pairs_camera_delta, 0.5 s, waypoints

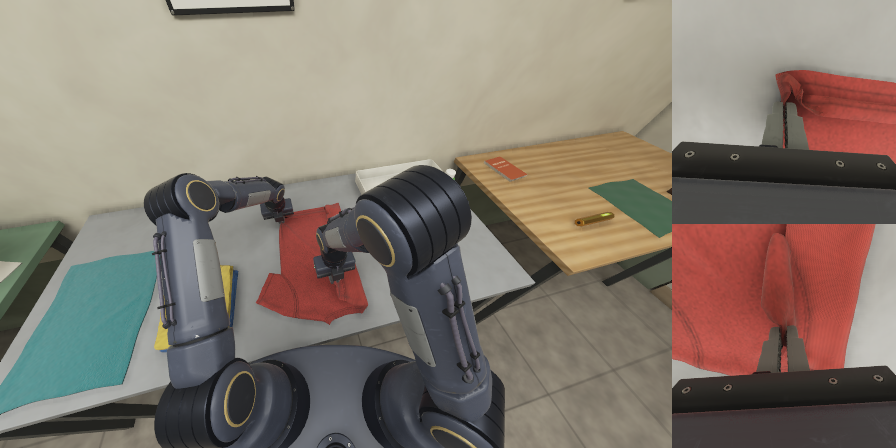R -5 173 708, 0 64 77, 96 -21 18, 6. L -224 -16 915, -7 41 91, 96 -21 17, 2. Base. Head 0 50. Camera 708, 0 -64 -77

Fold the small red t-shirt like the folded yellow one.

R: position x=+3 y=-4 z=-2 rotation rx=+0.4 ry=+0.0 rz=+0.0 grip=+1 | L: position x=+0 y=+1 z=+1 rotation rx=+0.0 ry=+0.0 rz=+0.1 grip=-2 | base forward=+0 left=+0 turn_left=+0.0 | head pan=+0.1 tilt=-0.2
